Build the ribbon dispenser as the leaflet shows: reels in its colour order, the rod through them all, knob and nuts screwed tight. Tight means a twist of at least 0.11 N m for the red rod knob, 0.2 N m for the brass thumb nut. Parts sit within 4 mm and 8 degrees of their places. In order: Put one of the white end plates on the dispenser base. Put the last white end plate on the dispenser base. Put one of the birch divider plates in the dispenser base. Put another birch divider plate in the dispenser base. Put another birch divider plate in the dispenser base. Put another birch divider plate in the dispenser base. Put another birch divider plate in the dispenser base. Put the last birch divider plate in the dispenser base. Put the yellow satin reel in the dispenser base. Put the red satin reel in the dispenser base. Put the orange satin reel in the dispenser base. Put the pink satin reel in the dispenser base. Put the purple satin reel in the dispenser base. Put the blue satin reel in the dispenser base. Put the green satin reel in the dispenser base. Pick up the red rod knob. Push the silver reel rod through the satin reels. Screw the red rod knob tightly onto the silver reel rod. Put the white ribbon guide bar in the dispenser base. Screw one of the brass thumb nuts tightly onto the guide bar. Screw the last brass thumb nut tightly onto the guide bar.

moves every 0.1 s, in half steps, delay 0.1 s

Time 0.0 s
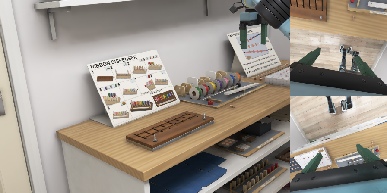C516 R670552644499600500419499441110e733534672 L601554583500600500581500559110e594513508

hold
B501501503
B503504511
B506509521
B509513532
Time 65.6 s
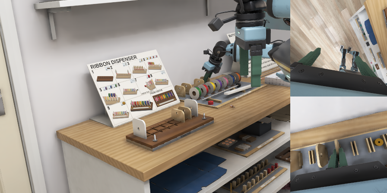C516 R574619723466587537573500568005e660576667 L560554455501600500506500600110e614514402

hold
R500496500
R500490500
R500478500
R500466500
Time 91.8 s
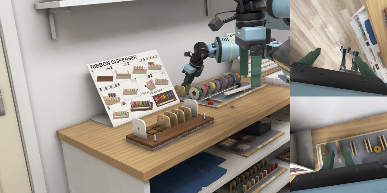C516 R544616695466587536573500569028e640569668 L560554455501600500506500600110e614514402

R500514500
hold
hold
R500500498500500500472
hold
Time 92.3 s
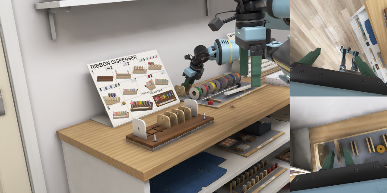C516 R544619695466587536573500569028e640570668 L560554455501600500506500600110e614514402

R500500500
hold
hold
hold
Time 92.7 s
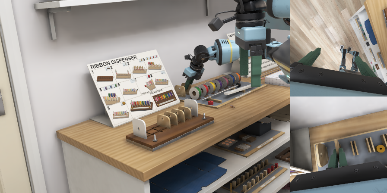C516 R544619695466587536573500569005e640570668 L560554455501600500506500600110e614514402

hold
R500494500
R500484500
R500470500
R500460500
R500446500
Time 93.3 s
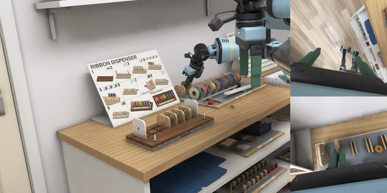C516 R544614695465587536573500569005e640569668 L560554455501600500506500600110e614514402

R498438500
R500440500
R500448500
R500464502
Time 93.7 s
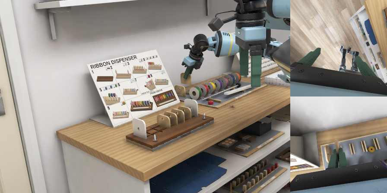C516 R544602695465587536573500569005e639568668 L560554455501600500506500600110e614514402

R500478502
R500490500
hold
hold
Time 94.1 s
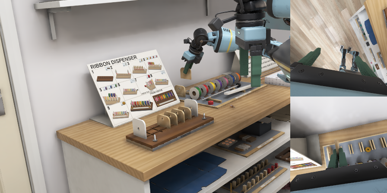C516 R544597695466587536573500568005e638567668 L560554455501600500506500600110e614514402

hold
R499500490
R497500477
R498498457
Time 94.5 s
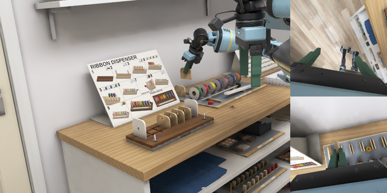C516 R544597693465587536573500569005e638567668 L560554455501600500506500600110e614514402

R497498437
R491498416
R487498403e476486497 Le500500500
R482496395
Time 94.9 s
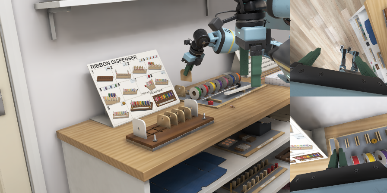C516 R542597679465586537573500569005e637567668 L560554455501600500506500600110e614514402

R480494394
R476500396500502498500
R472498397
R468496399e434472479
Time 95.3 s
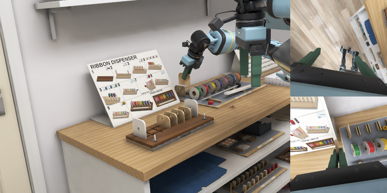C516 R537596656466586537573500568005e628563666 L560554455501600500506500600110e614514402

R465496400
R461494400
R461496400
R459498401
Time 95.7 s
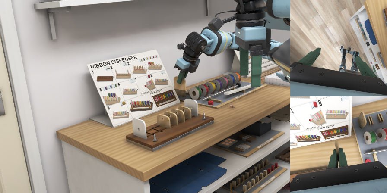C516 R528595631466586537573500568005e608557658 L560554455501600500506500600110e614514402

R457498401e423474447
R455496401
R455494403500500500500
R455496403
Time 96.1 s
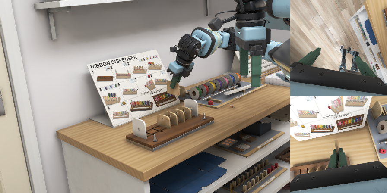C516 R520595612466587537574500568005e595553649 L560554455501600500506500600110e614514402

R455498401
R457496403e439484419
R457496403500502502500
R457496401
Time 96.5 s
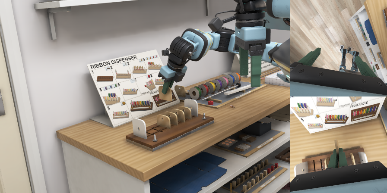C516 R509594588466587537574500567005e577549628 L560554455500600500506500600110e614514402

R457496399
R459496399
R464496406500500500500
R477496436497498490500
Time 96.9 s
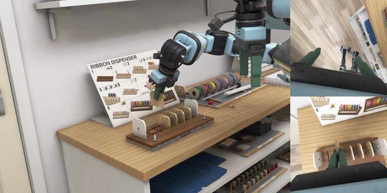C516 R500593567467587537575500567005e567550607 L560554455501600500506500600110e614514402

R488500472497498479500
R495528495498500484500
R498560500
R500570500
